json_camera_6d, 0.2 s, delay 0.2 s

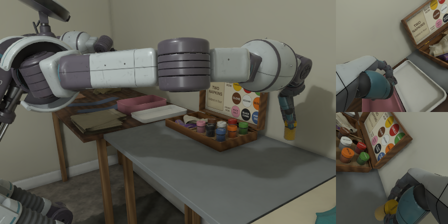R 450 36 1067, 23 94 25, 25 -30 92, 33, tips 21 31 153, 30 84 154, 5 84 154. L -206 -166 1627, 10 94 31, -89 23 -39, 0, tips 44 -96 117, 41 -136 150, 8 -50 80. Base. Camera 497, -4 -96 -28
{"right": {"position": [0.450, 0.036, 1.067], "rotation": [-0.941, 0.145, 0.307, 0.254, -0.301, 0.919], "gripper": 0.033, "thumb": [0.021, 0.031, 0.153], "index": [0.030, 0.084, 0.154], "middle": [0.005, 0.084, 0.154]}, "left": {"position": [-0.206, -0.166, 1.627], "rotation": [0.441, 0.237, -0.865, -0.891, 0.228, -0.392], "gripper": 0.000, "thumb": [0.044, -0.096, 0.117], "index": [0.041, -0.136, 0.150], "middle": [0.008, -0.050, 0.080]}, "base": [0.000, 0.000, 0.000]}

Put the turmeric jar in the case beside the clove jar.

{"right": {"position": [0.411, 0.017, 1.104], "rotation": [-0.953, 0.153, 0.263, 0.208, -0.304, 0.930], "gripper": 0.018, "thumb": [0.023, 0.054, 0.147], "index": [0.029, 0.070, 0.151], "middle": [0.006, 0.076, 0.152]}, "left": {"position": [-0.206, -0.165, 1.627], "rotation": [0.441, 0.237, -0.865, -0.891, 0.227, -0.392], "gripper": 0.000, "thumb": [0.044, -0.096, 0.117], "index": [0.041, -0.136, 0.150], "middle": [0.008, -0.050, 0.080]}, "base": [0.000, 0.000, 0.000]}
